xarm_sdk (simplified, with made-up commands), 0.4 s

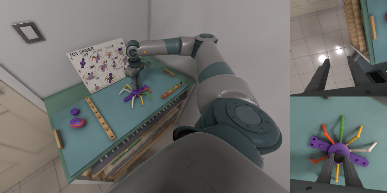R 558 -331 886, 0 0 -100, -31 95 0, 25. L 472 384 1034, 2 0 -100, -4 -100 0, 50. Base. Head -39 49. Camera 115 -48 1381, 51 -41 -76, -63 -78 0
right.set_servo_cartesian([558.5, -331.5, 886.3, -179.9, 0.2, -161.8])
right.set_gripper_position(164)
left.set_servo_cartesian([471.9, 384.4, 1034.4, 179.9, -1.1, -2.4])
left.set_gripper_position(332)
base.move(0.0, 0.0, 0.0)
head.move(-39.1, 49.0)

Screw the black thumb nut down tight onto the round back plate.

right.set_servo_cartesian([558.6, -331.6, 885.9, -180.0, 0.2, -161.9])
right.set_gripper_position(2)
left.set_servo_cartesian([488.9, 277.1, 1034.5, 179.6, -7.3, -18.1])
head.move(-38.9, 49.0)
